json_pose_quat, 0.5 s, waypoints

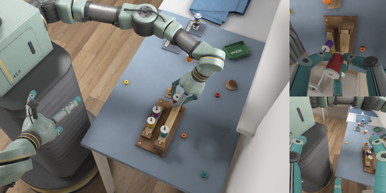R 355 -89 346, -32 84 -45, 91 14 -39, 142, tips 0 -82 147, 71 41 147, -71 41 147. L 601 257 147, -27 -33 -91, 72 56 -41, 29, tips 0 21 145, 20 -11 145, -19 -12 145. Camera 844 -335 1184, -29 44 -85, 83 56 0
{"right": {"position": [0.355, -0.089, 0.346], "rotation": [0.489, -0.626, -0.575, -0.196], "gripper": 0.142, "thumb": [0.000, -0.082, 0.147], "index": [0.071, 0.041, 0.147], "middle": [-0.071, 0.041, 0.147]}, "left": {"position": [0.601, 0.257, 0.147], "rotation": [0.051, -0.419, -0.882, 0.210], "gripper": 0.029, "thumb": [0.000, 0.021, 0.145], "index": [0.020, -0.011, 0.145], "middle": [-0.019, -0.012, 0.145]}}

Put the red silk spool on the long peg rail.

{"left": {"position": [0.602, 0.256, 0.100], "rotation": [0.058, -0.417, -0.882, 0.210], "gripper": 0.014, "thumb": [0.000, 0.019, 0.145], "index": [0.008, -0.007, 0.140], "middle": [-0.009, -0.010, 0.142]}}
